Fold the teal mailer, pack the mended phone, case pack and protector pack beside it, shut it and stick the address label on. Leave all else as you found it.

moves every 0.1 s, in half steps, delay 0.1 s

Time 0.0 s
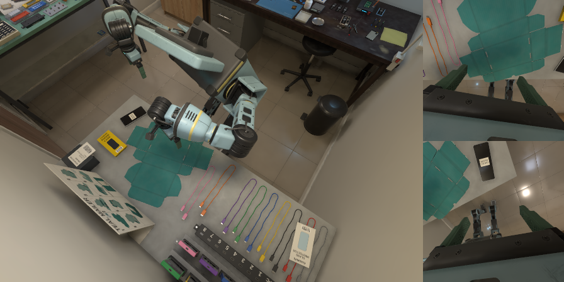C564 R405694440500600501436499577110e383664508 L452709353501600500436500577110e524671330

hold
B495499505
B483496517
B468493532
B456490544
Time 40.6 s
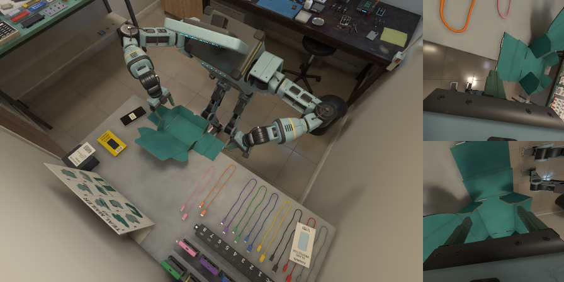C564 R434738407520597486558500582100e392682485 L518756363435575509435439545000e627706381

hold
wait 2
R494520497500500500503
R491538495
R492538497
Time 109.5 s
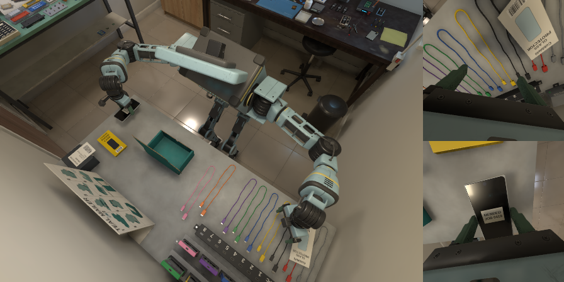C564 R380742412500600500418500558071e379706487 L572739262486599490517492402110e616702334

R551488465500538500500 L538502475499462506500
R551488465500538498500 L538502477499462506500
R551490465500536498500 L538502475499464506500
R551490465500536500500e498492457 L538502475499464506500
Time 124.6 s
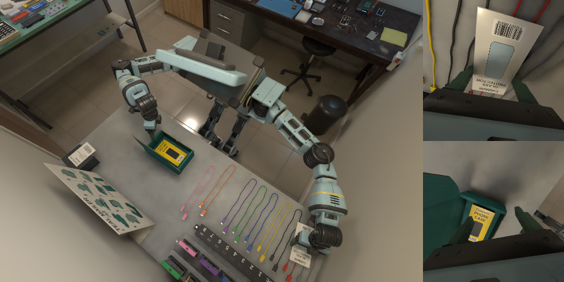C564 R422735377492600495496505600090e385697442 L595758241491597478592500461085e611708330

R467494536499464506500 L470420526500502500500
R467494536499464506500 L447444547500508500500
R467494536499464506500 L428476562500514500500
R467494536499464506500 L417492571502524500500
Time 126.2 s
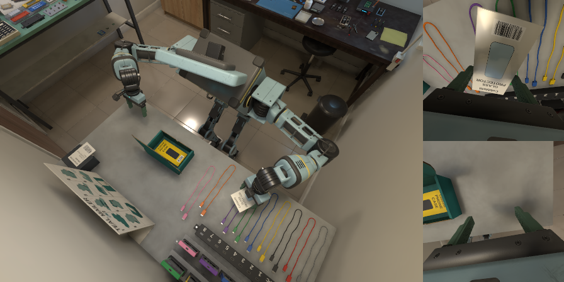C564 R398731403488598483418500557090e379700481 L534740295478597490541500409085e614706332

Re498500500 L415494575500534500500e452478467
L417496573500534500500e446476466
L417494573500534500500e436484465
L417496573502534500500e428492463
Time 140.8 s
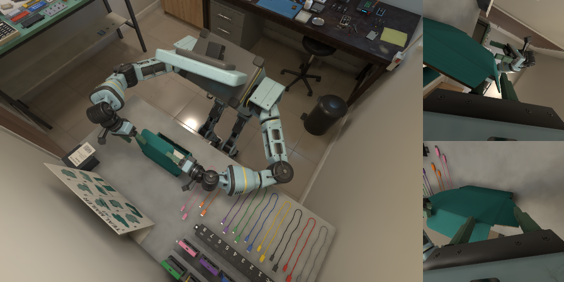C564 R410717352535593489411537527085e392692430 L449712336417500555488403481030e571722315

hold
hold
hold
R500498498 L500498500500500500526
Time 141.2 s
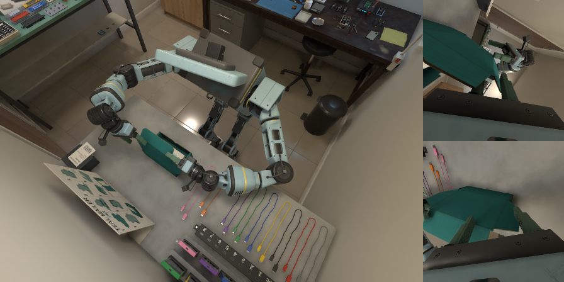C564 R410719352535593490411536527085e392693430 L449713335417500555488403481030e571722315

R492486487 L500496500
R485468478 L500494500505500497500
R487446480498508498500 L498486498533500479500
R492432489499514496500 L497478495565502459500
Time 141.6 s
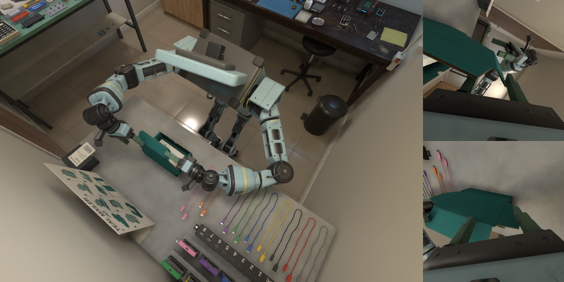C564 R408714348535593490411536528085e395691426 L449711335417500555485404477056e571721315

R494440497499510496500 L495474493578502449500e493452493
R500462500 L495478493574502450500e493456495
R500482500 L497486495547502468500e496472497
hold
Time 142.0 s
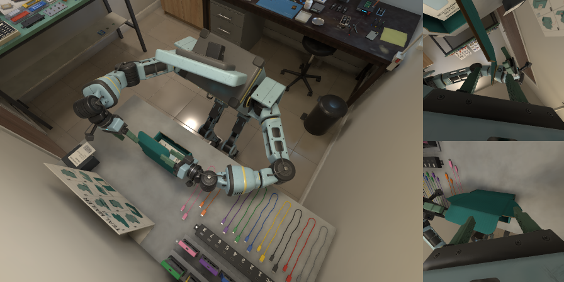C564 R407703348536592487414539533085e399685424 L448706334418500557455439435056e570713314

L500500500502500498500
hold
L500500500
hold
hold
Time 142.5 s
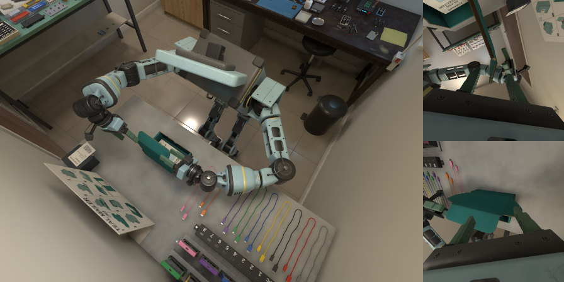C564 R407703348536592487414539533085e399684424 L448706334418500557453442433056e570711314

hold
R498502502
hold
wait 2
L502500502500500500460
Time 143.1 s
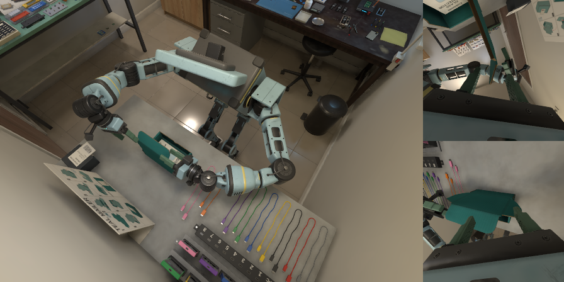C564 R407703348536592487414539533085e399684424 L448706334418500557453442433056e570711314

L501500504500502500460
L501500504502502500460
L500500502502500500465
hold
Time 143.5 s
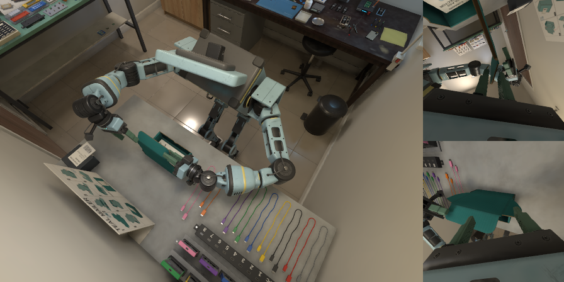C564 R407703348536592487414539533085e399684424 L448706335418500558453443433014e570712314

L500502500496500501500
L502510502475500517500
L503518505455500532500
L503522505446500537500
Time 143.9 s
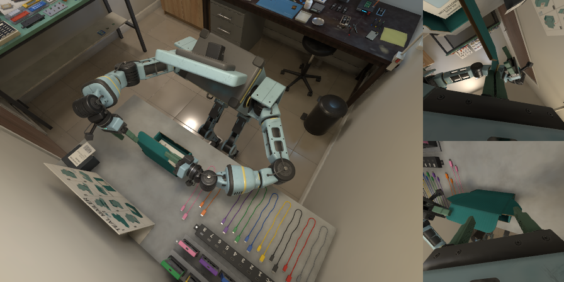C564 R407703348536592487414539533085e399684424 L448707335418500558458431441002e570713314

R500506500 L502524502444500538500
R503536505 L500526500444500538500e501530504
R505566509500500502500 L500526498449500535500
R503570508 L498518498469500522500
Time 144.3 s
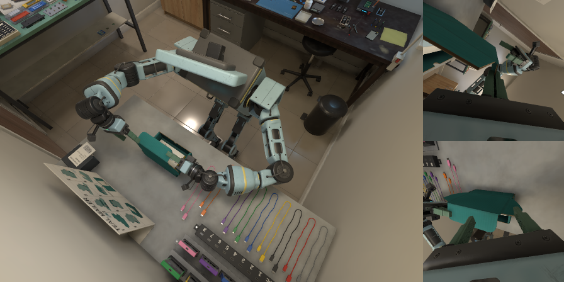C564 R408708349536592487414538533085e397686425 L449711336418500557483405476002e570719315

R502554502e483522518 L498512498489500506500
R500538498e491516507
R500526500e493514503
R498526498
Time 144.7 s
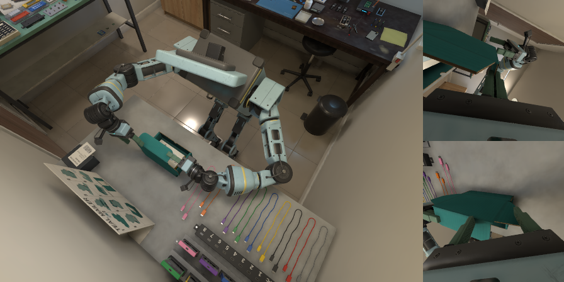C564 R408717350536592486414539532085e393692429 L449712336418500557489402485002e570722315

hold
hold
hold
L497506495502500498528
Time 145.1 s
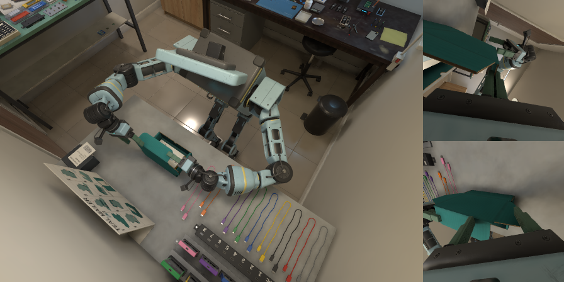C564 R408718350538591485415541532086e392693430 L449712336418500557490402485002e570722315

hold
hold
L498500498500500500500
hold
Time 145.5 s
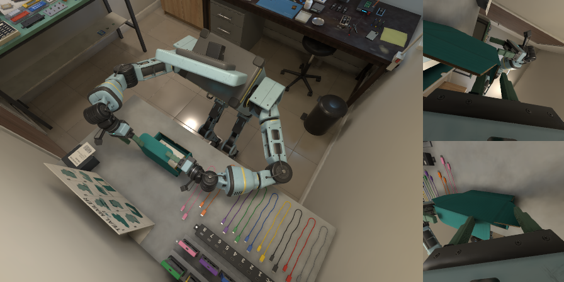C564 R408718350539591485415541532086e392693430 L449712336418500557489402485030e570722315

hold
L498502498
L498506498
L498518498
L498530498e499528506
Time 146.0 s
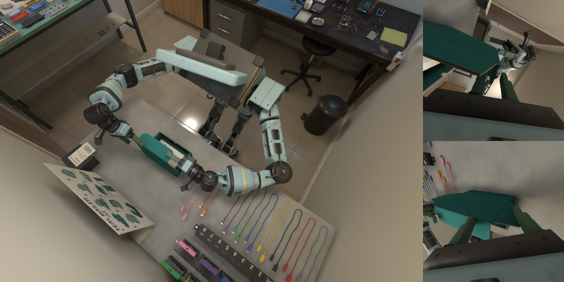C564 R409718350538591485415541532086e392693430 L449713336418500557489402485030e570722315

L498538498e499534508
L498542498e499532508
L499540496e499530508
Le499518504
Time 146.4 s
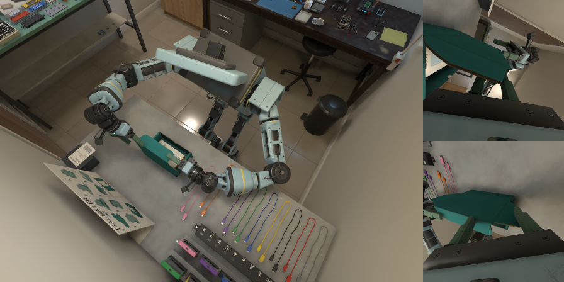C564 R409718350538591485414541532086e392693430 L449718336418499557490402485032e570728316

L501496494
L505464493
L523452481497500495500
L549466467493502493500
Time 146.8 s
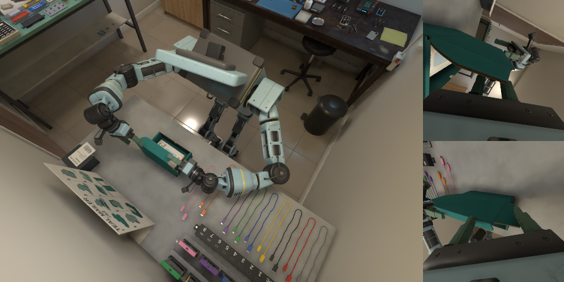C564 R408718350538591485414541532086e392693430 L450717336418500557490402485030e570729316

L556480462484506486500
L542480472471512476500
L523476481464514469540
L508474483462514466540
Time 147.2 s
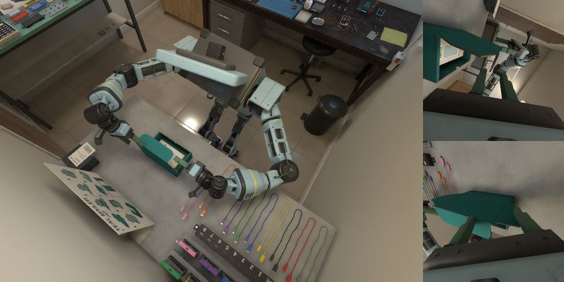C564 R408718350538591485414541532086e392693430 L460711329422516560479402499030e576718315

L493478481460514466540
L475486478460514466534
L465496479460514466500e413424502
L462502480460516466500e409426513
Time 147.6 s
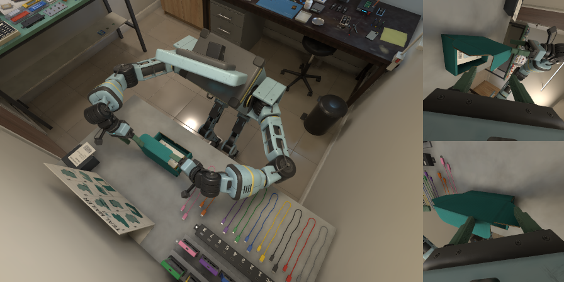C564 R408718350538591485414541532086e392693430 L459706325437552558457415530080e564702313

L462506484460514468500
L462512495460514468500
L465516503462514468500
L470522510466512471500
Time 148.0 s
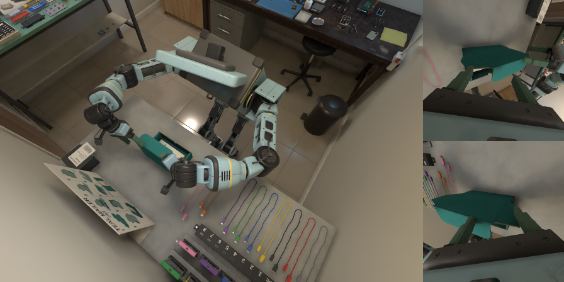C564 R408718350538591485414541532086e392694430 L451707322459580543444440558085e544688318

L478516509475508478500
L490508503487504490500
hold
hold
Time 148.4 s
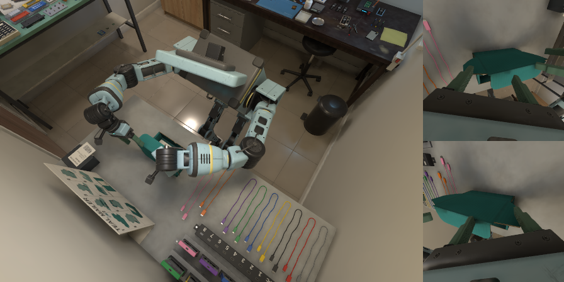C564 R408718350538591485414541532086e392694430 L447710324476592529441462571085e533682323

hold
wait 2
L496504497
hold
L497504495
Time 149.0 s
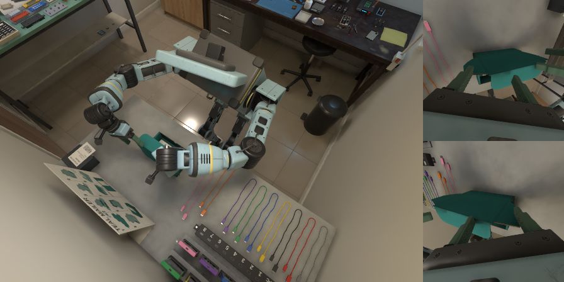C564 R408718350538591485414541532086e392694430 L447711324475592529441462571085e533682323

hold
L498502498
L498504500
L498520498
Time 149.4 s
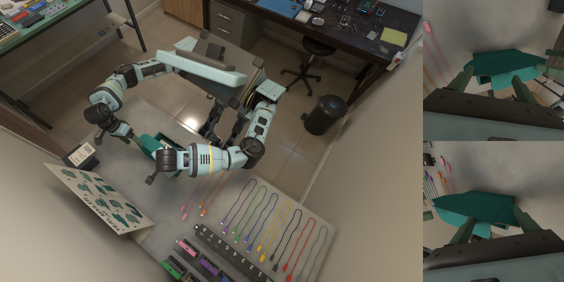C564 R408718350538591485414541532086e392694430 L446711324475592529441462571085e532682323

L499538496
L499542496
L498534498
L498520498
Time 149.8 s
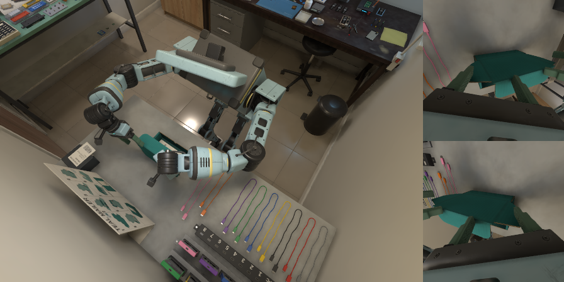C564 R408718350538591485414541532086e392694430 L446717324475592529441461571086e533686321

hold
L496516497
hold
R496520497505500505510 L498516498497500495510
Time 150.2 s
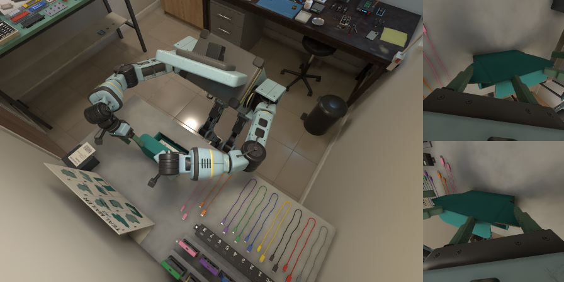C564 R408718350538591485414541532086e392694430 L446718324474592530441460570086e534687321

R498520502504510503500 L502518498498490498500
R501518504502520500500 L504518503502478500500e528500490
R503518507500526498500 L505518505504472501500e536500489
R501518508500528498500 L508518503502472500500e534498491
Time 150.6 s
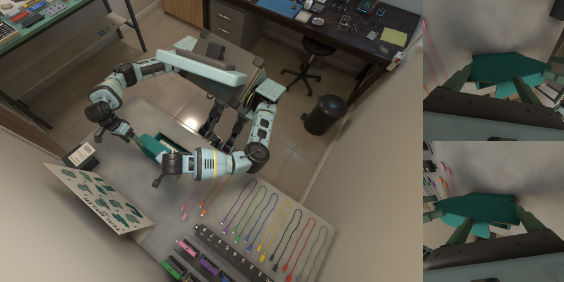C564 R408719351538591481419543540096e390695433 L447718324469591529435457563096e538687319

R501516508502526500500 L506516503500474500500
R499514506504522503497 L504516503498476498500
R499514504504520503500 L504514503499478496497
R501514506504522503495 L504514503501478496494
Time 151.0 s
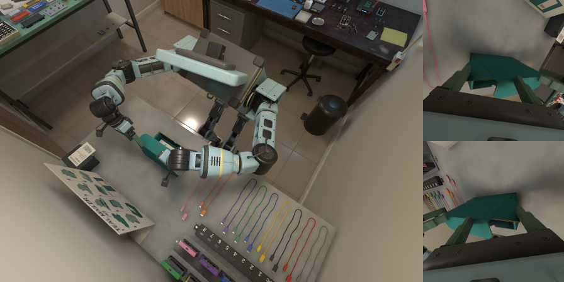C564 R409719352536589473428545553095e387696439 L449719325462589525426455550096e544686318

R501514504504522503500 L501514504501478496500
R499514506506522501500 L504514503499476496500
R501514504506522501500 L501514504499476496500
R503514505504524501490 L501514504501476496492
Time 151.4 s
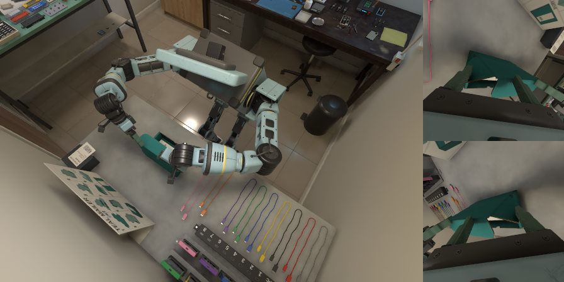C564 R411719353533588467438547563092e385696443 L449719327457588519420453538091e548685317

R506514503498526498500 L497514508504474503500
R504518501495530493491 L495516505505470507491
R507518497491530491500 L491518507505470511500
R505520497489526490493 L491520505504472515493e525500497
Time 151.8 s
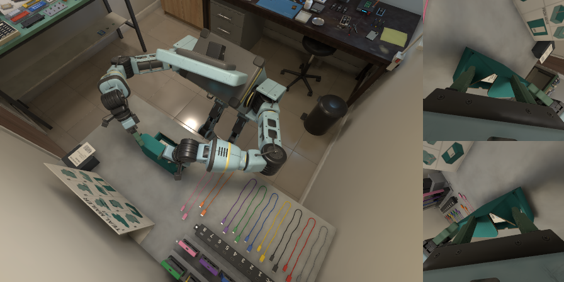C564 R413719353529584455453554570078e383697448 L449719329448585513418447521078e552685317

R505518495487520490500 L487518504504478517500e525502497
R503518494487514490496 L488520500504484517497
R505516497485514492500e491516531 L489518505501486518500
R508514501483514492500e493512533 L495516509501486518500
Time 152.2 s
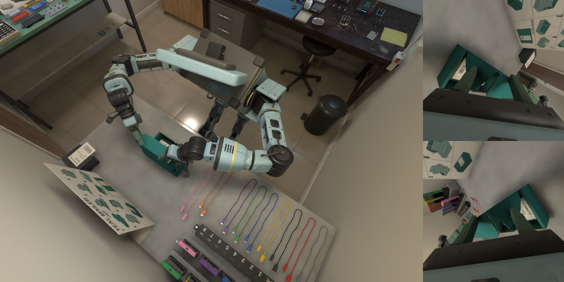C564 R415720352529575440467566567071e381701455 L447719330434575507426433508071e559686316

R515514510481504489500 L499514518503494521500
R518514519479494489500 L505516523503506523500
R519514523481486489500 L510516526501514520500
R517514523485478492500 L512518526502520516500
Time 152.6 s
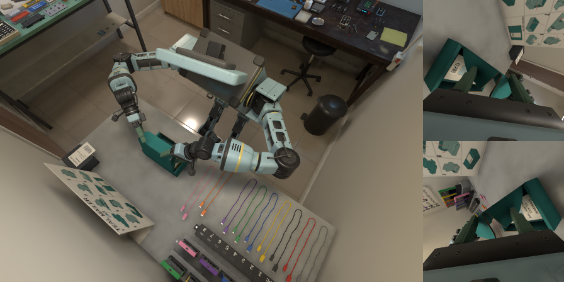C564 R418721355534561428474579555071e379706465 L448721335421561508439421506071e566690315

R515516520487474492500 L513518524504526515500
R515518520489472492500 L513520524504530515500
R513518520493470495500 L515522522503532508500
R511520520496468497500 L515524520502532502496
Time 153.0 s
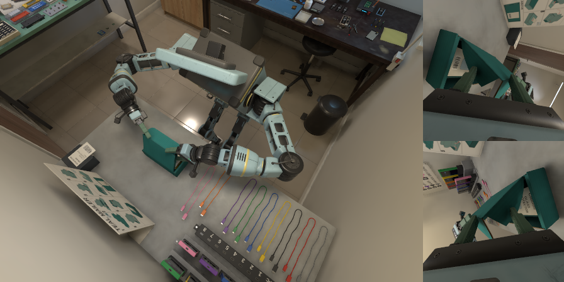C564 R422724361551551431469586541070e379714471 L451723340417550525452414515072e573699315

R511520520500468500500 L515524520498532498490
R511520520505470505500 L516524518497532493509
R512516518507472507500 L516526516495528489500
R506510511505482507500 L510516514495518491500
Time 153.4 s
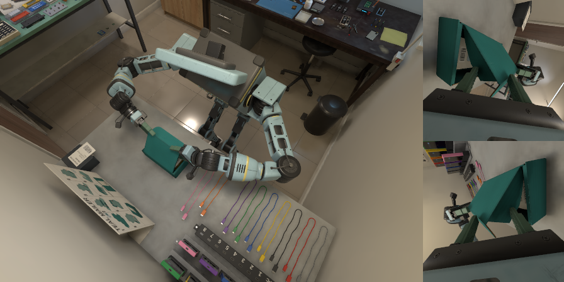C564 R425728365565553446459585534070e379718469 L455727344426552543455414526071e573706314

hold
hold
R500500500 L500500500500500500500
hold
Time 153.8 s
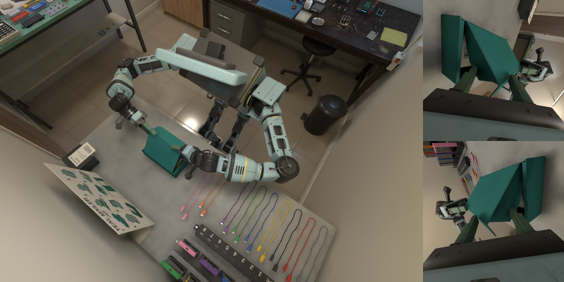C564 R425729366567555450456583533070e379718467 L456728345430554546455416530071e572707314

hold
hold
hold
R506504501502498502500 L502506502498510498500
R512510504503494505500 L505510505497520493497
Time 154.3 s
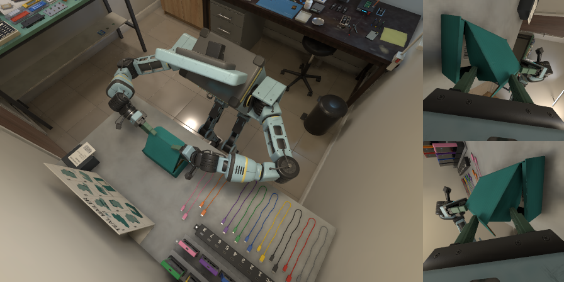C564 R425728366567555450456583533070e379718467 L456728345429554545455416530071e572707314

R513516510505488507500 L509518507495522491508
R510516516507484509503 L512524512492522489509
R503494523511498508500 L510530512491520491500
R496472528515516506500 L505530511495520493500
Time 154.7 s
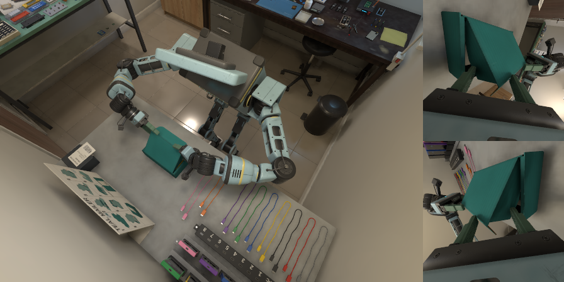C564 R427731369567560457449580532073e380718465 L458731347440560553455420540078e568708314

R498472528519530507500 L505532509495518493500
R505486521523538507500 L503530507495518495500
R512494518527540508500 L501520504
R516494516527540510500
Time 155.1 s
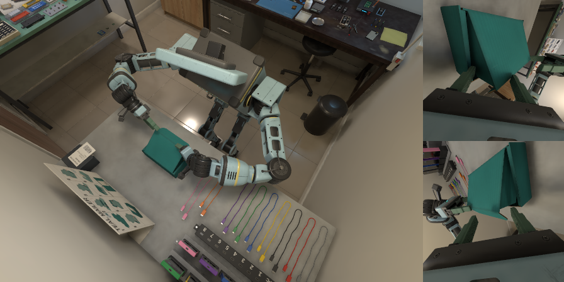C564 R428726374555570455453571553073e379711470 L460736349450564559459423549077e564710314

R517496508527542510500 L500514500
R518500499529542508500
R518504488527542508500e510456447
R517508482527542510500e510456443
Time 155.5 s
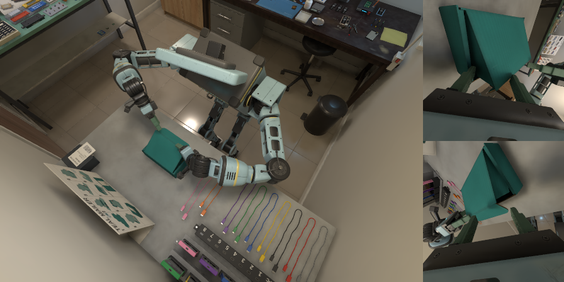C564 R431725376535583456470554578073e379702466 L460736349451564559460423550077e563710314

R515510482527540508500e517458438
R515510482527540508500 L500514500
R513508480527542510500
R515510482527542510500
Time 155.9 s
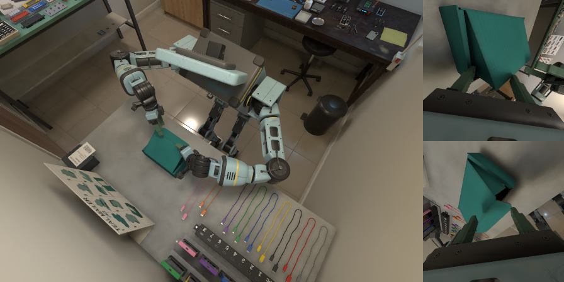C564 R435727372517592466493536593073e382693452 L460736349451564559460423550077e563710314

R515508482527542508500
R515508482527542508500
R511514479523534507500
R505516479517526507500
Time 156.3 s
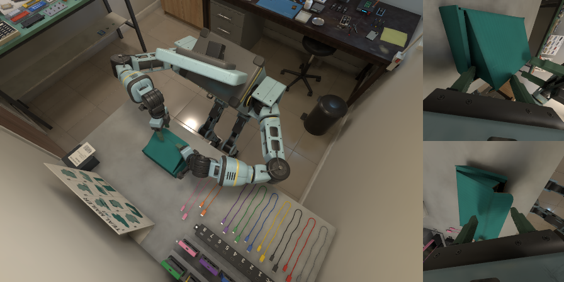C564 R438729369502598483522517596073e390686437 L460736349451564559460423550077e563710314

R502512486510516503500
hold
hold
hold
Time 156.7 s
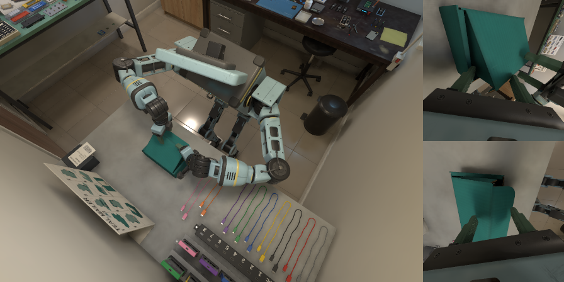C564 R439731366497600491534509593073e394685430 L460736349451564559460423550076e563710314

R500514498483496506485
R501524496466494511479
R499520496462494513500
R497512493464496511500
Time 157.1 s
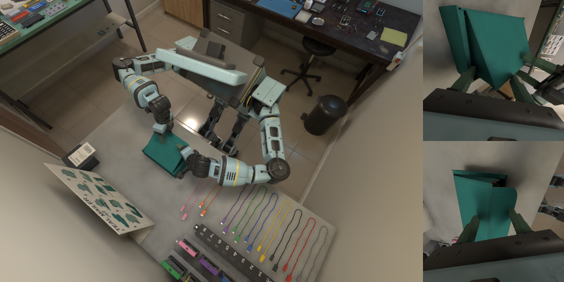C564 R439734366493597479531523592058e391686434 L460736349451564559460423550076e563710313

R499512494468496510500 L500514500500500498500
R497510493466494509495e486508526
R495512491460488510500e478516537
R493514493460482510500
